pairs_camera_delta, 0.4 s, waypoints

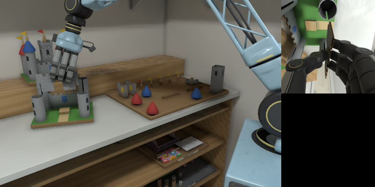R -318 -73 945, -30 94 17, 24 25 -94, 0, tips 0 -12 176, 30 11 178, 0 10 178, -30 10 178. Camera 455, -2 -94 -34

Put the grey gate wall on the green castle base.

position x=+3 y=+68 z=+27 rotation rx=+0.2 ry=+0.6 rz=-1.8 thumb thumb_x=+0 thumb_y=+9 thumb_z=-4 index index_x=+0 index_y=-3 index_z=-1 middle middle_x=+0 middle_y=-6 middle_z=-2 ring ring_x=+0 ring_y=-5 ring_z=-2
